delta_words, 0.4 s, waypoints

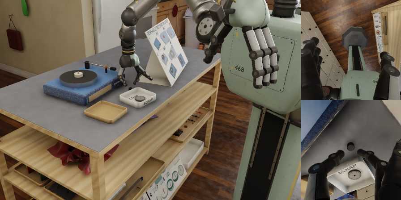R -81 527 1229, 5 100 2, 91 -5 40, 27, tips 0 -23 145, 23 97 134, 0 21 147, -23 100 132. L 182 193 548, 0 100 0, -58 0 82, 126, tips 0 76 145, 23 -74 147, 0 -74 147, -23 -74 147. Camera 573, 1 45 89, 100 -3 0

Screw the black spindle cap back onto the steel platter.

R down 4 tipaway 0 open 1t500499500i500505496m500500500r500504496 L right 1 tipaway 0
